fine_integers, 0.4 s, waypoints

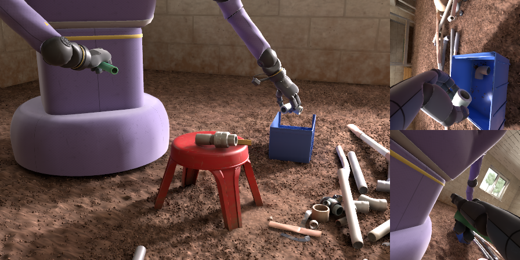R 377 -19 357, -48 35 -80, -31 79 53, 0, tips 61 81 67, 26 25 65, 7 25 65. L 282 676 182, -42 37 -83, -87 -41 26, 29, tips 22 -17 106, 26 -61 106, 7 -61 106. Camera 1574 -242 556, -88 37 -29, 39 92 0
37668,-1949,35702,6178,-25756,-6627,0,6066,8114,6651,2632,2530,6535,718,2530,6531,28217,67575,18173,-24218,16711,8935,2854,2168,-1688,10562,2632,-6102,10646,718,-6101,10646

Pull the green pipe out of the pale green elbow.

37677,-1955,35709,6153,-25780,-6640,0,5875,8138,6837,2632,2543,5927,718,2543,5923,28206,67559,18159,-24219,16711,8936,4681,1734,-917,10571,2632,-7143,10644,718,-7101,10646
